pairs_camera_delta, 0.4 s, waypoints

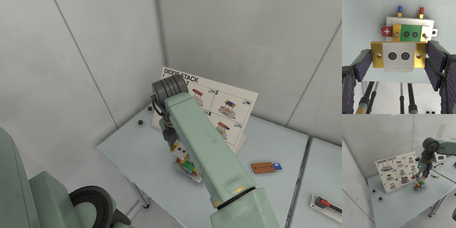R 35 117 554, 15 68 71, 81 33 -49, 75. Base. Camera 612, -11 -73 -67

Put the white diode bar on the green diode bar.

position x=+3 y=+11 z=+5 rotation rx=+0.2 ry=+2.3 rz=+2.0 grip=-9 | base forward=+0 left=+0 turn_left=+0.0
